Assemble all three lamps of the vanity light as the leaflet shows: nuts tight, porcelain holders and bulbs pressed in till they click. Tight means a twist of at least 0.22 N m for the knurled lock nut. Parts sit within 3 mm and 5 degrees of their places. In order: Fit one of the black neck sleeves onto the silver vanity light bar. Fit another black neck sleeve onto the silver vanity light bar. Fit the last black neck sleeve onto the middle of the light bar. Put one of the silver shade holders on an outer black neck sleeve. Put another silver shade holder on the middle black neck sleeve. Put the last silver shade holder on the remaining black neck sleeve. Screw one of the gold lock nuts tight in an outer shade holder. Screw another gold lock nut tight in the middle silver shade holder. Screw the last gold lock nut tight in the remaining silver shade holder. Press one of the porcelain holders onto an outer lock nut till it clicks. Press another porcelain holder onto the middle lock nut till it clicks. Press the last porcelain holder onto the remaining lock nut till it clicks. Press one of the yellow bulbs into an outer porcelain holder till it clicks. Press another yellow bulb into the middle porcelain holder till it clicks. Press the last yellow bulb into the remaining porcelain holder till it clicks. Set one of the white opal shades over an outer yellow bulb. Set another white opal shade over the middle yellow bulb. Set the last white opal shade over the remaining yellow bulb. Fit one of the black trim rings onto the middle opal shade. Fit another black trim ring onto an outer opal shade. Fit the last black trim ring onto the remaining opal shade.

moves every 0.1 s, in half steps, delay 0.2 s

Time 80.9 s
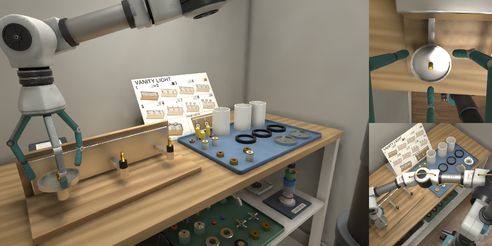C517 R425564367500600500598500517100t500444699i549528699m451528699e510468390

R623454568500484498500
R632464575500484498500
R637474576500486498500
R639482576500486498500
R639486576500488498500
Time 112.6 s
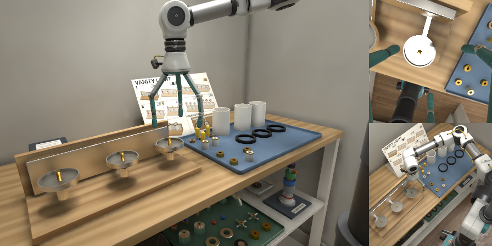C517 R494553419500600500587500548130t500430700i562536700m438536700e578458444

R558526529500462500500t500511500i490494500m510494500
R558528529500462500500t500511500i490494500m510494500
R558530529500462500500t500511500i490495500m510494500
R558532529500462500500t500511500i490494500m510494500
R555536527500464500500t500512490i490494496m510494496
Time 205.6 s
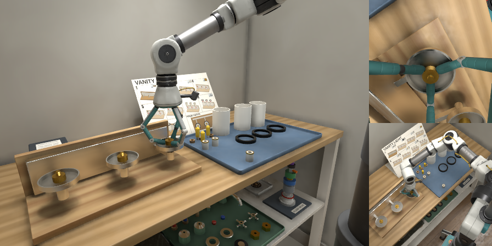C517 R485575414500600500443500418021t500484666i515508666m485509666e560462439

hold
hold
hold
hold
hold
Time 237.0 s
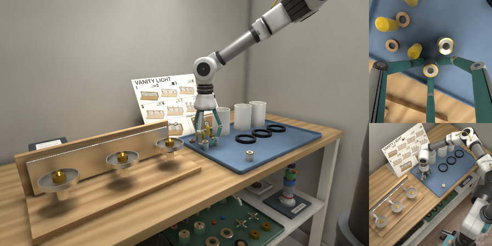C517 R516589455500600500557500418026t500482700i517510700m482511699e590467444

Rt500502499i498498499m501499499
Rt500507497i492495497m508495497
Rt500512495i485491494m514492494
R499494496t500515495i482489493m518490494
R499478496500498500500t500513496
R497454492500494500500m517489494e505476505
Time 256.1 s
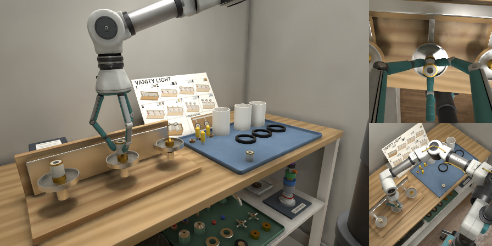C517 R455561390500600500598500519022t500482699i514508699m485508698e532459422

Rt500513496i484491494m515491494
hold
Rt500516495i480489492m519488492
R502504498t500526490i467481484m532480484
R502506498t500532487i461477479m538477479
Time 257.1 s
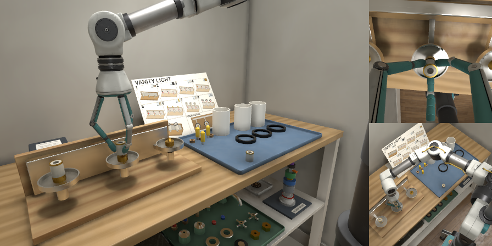C517 R454562390500600500598500519020t500484697i514508699m486509698e532460421

hold
R504512497i460477478m539476479
R504504497
R504494497
R504488497
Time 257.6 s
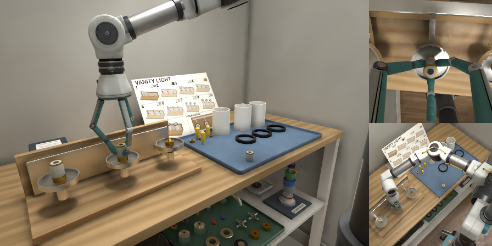C517 R454564390499600500598501519020t500484697i513508698m486509698e532461421

hold
hold
hold
Rt500524491i470482485m530482486
R501492496t500508497i489494496m511494496
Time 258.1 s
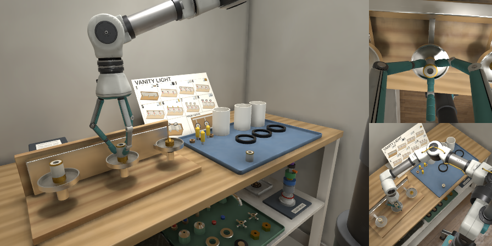C517 R454563390500600500598500519020t500484698i513508698m485509698e532460422

R501494496t500499500i500501500m500501500
Rt500499500i501501500m499501500
Rt500499500i501501500m499501500
R502492498t500499500i501501500m498501500
R502476498t500495500i505503500m495503500
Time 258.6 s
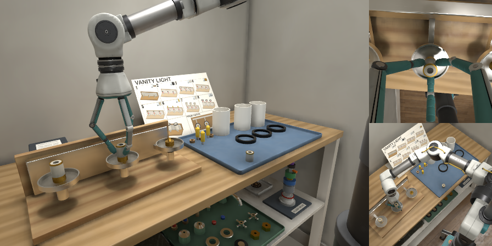C517 R454563390500600500598500519025t500481698i516509699m484510699e532460422

R504456499t500492501i507504500m495503500
R519444505500498500500m495502500
R541440513t500497501
R575452526m498500501
R606466539500498500500
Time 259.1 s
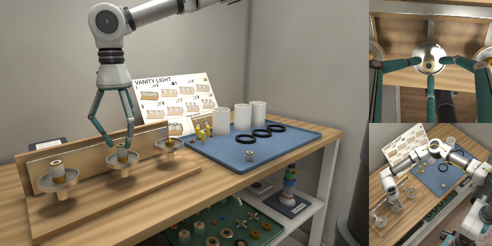C517 R457556391500600500598500520040t500473699i523514699m477513699e535456424

R630482547500496500500
R641496551e619476569
R643506553500496498500
R645514552
R643518551
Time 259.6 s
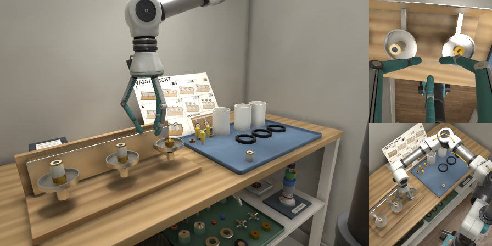C517 R480552400499600500598501522041t500473699i523514699m476513700e555450437

R643522551500498498500
R643526551
R641530551500498498500
R641534551500498498500e643506516
R641536551e645508508
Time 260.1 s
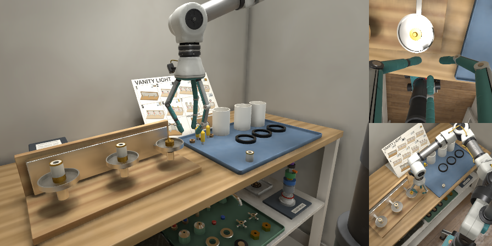C517 R507557411499600500597501523041t500473699i523514699m476513700e582450445

R638540550500498498500e642506500
R638544548500498498500e641508492
R636548548
R630552547502496500500
R617558541
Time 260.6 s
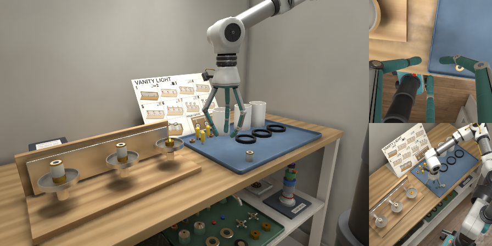C517 R534565421500600500597500524041t500473699i523514699m476513700e609451446

R597558534
R566556521
R539548512500498498500
R515534504
hold
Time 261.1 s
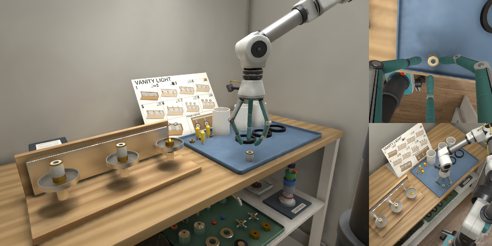C517 R551576428500600500597500526041t500473699i523514699m476513700e624455442

hold
hold
hold
R501510496
R501522496
R501538496
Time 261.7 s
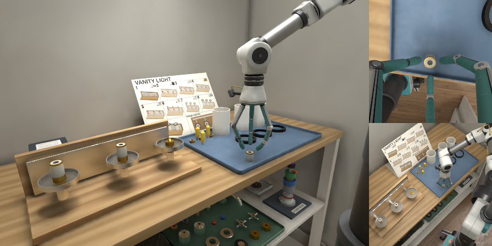C517 R552579428500600500596500527041t500473699i523514699m476513700e623456442

R499546496
R499546496
R500538498e482514503
Re494508501
R500510498
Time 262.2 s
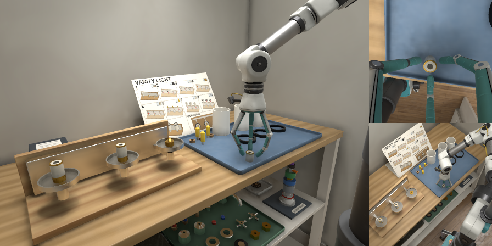C517 R552586428501600500596499527041t500473699i523514699m476513700e620459443

R499502496
R499500496500500502500
R499498496
hold
Rt500502500i499499500m503499500
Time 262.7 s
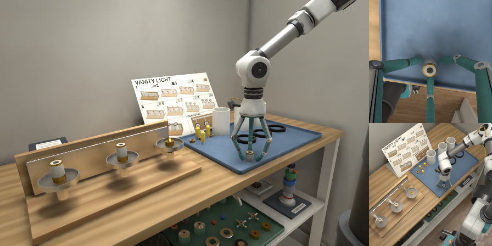C517 R552589428500600500596500526041t500473699i523514699m476513700e619460443

Rt500504500i497498500m505498500
Rt500504500m505498500
Rt500504500i497498500m505497500
Rt500504500i497498500m505497500
Rt500504500i497498500m505497500
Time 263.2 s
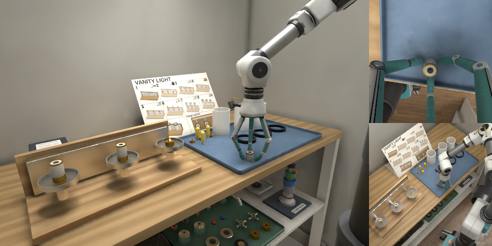C517 R552589428500600500596500526033t500477699i520512699m481511700e619460443

Rt500504501i497498501m505497500
Rt500504500i497498500m505497499
Rt500499500i496498500m500499499
Rt500504498i496497498m505497498
Rt500510497i490494496m512493496
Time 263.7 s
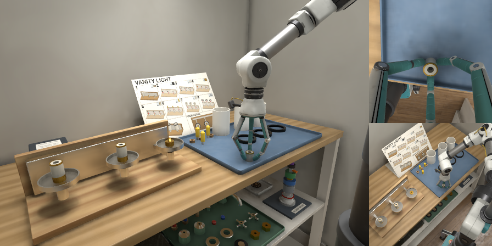C517 R552589428500600500596500526024t500481700i517510700m486509700e619460443

Rt500513497i489493496m515492495
R499494496t500511497i488493496
R499478496m513491495
R495456497i487493496
R481426493502502500500m512491495e516470499
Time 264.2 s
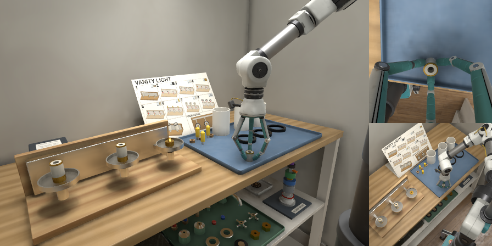C517 R552589428500600500596500527022t500483699i516509699m487509700e619460443

R461404488502504500500e500466502
R434394483500506500500e477464508
R413396478
R396404475500506498500
R384412471
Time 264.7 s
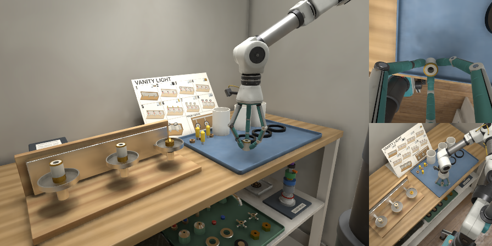C517 R546574427499600500597501524022t500483699i516510699m487508700e618454444

R375422468500506500500
R369430468
R367440468500506500500e383480506
R365448468e376484499
R360456467500506500500e373486491
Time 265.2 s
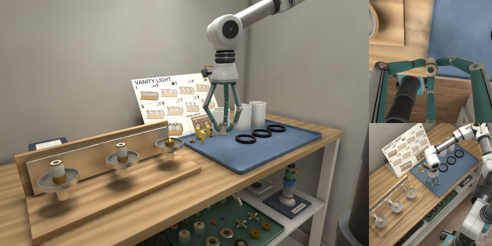C517 R523559422500600500598500521022t500483699i516510699m487508700e597449446

R360464467500506502500e376492485
R364476466500506502500
R375488468500506502500
R398508475500506502500
R426524482
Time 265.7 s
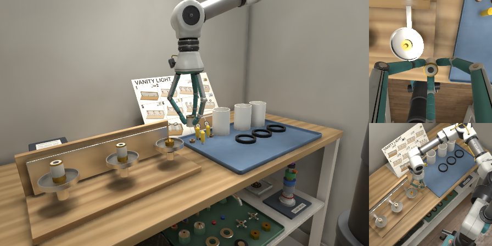C517 R497552416500600500598500518022t500483699i516510699m487508700e572448443

R458538489500504502500
R481540493
R493530495
hold
hold
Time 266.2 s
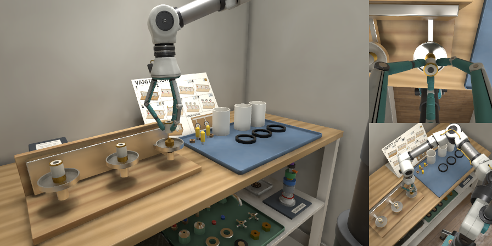C517 R485557414500600500599500515022t500483699i516510699m487508700e563452441

hold
hold
R504500497
R505502495
R507504495
R505506495
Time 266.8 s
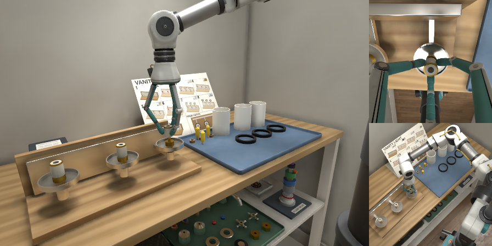C517 R485559414499600500599501515022t500483699i516510699m487508700e563453441

R501512496
R499516496
R499514496
hold
Rt500511497i486491495m514490495
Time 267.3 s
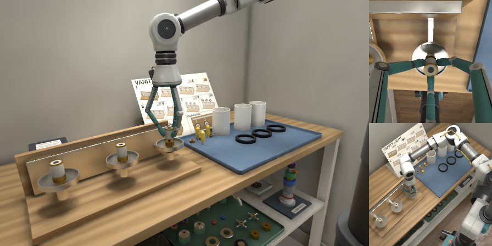C517 R485561413499600500599501515022t500483699i516510699m487508699e563454440

Rt500512496i484490494m516489494
Rt500514496i482489493m518488493
hold
Rt500517495i478486491m522486491
R502504498t500527489i466479483m534479482
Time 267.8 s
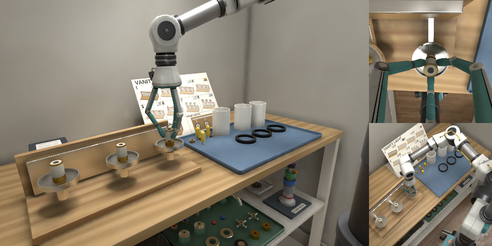C517 R485561413499600500599501515021t500483699i515510699m487508699e563454440

R502508498t500533486i460475478m541475477
R502514498
R502522498502500498500i460474477
R502528498
R502532498
R502530500
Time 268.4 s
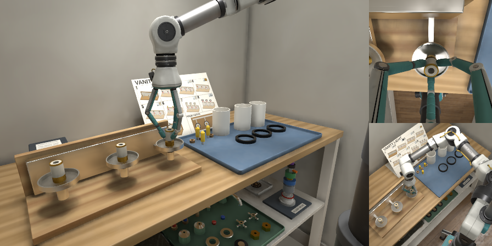C517 R485562413499600500599501515020t500484698i515510698m488509699e562455440

hold
R504512497t500532486i460475479m541475477
R502502498
R502494498
R504488497
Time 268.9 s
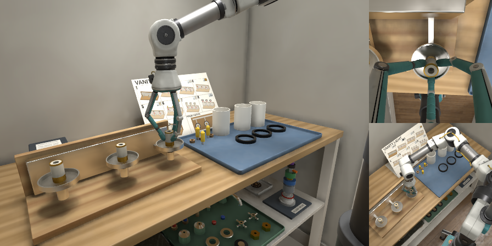C517 R485564413500600501599500515020t500484698i515510698m488509699e562456440

R504488497
hold
hold
hold
R502492498t500517494i479487491m522487491
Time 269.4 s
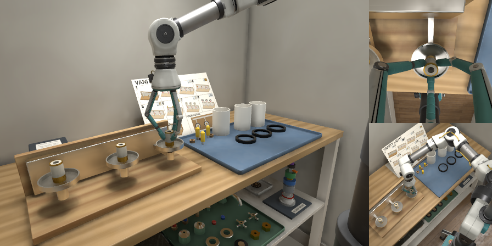C517 R485563413501600500599499515020t500483698i515510699m488508699e562455440

R502494498t500501500i499500500m500500501
Rt500499500i501501500m499500500
R500496498t500499500i501501500m499501500
Rt500499499i501501499m499501499
R500494498t500499499i502501499m499501499
R499478496t500495500i504502500m493504499
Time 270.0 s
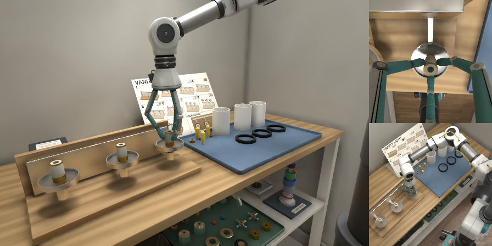C517 R485563413500600500599500515026t500480699i517511699m485509700e562455440

R502460498t500494501m493503500
R508446511t500496501e520470509
R519442527t500499501m498500501e533464513
R534450557
R549462585
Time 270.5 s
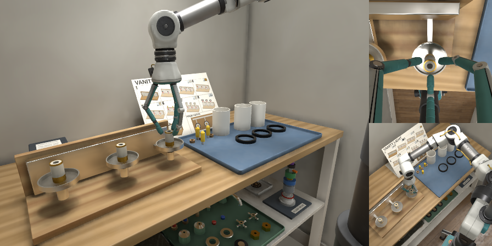C517 R486556415500600501599500515037t500475699i521513699m478513699e564451441

R561478607
R567492618
R567504622i501500501
R567514622
R567526620
